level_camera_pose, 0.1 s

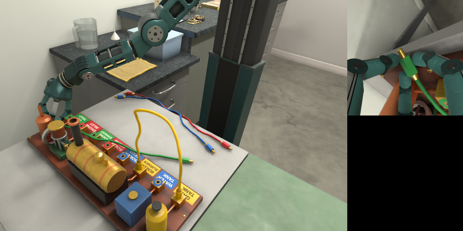R -421 553 666, -31 88 -36, 93 21 -30, 22, tips 0 -18 152, 17 10 153, -17 10 153. Base. Camera 581, 3 61 80, 100 -5 0
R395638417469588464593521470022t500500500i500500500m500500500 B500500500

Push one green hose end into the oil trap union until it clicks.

R395639416469588464593520470008t500507498i490495495m509495496
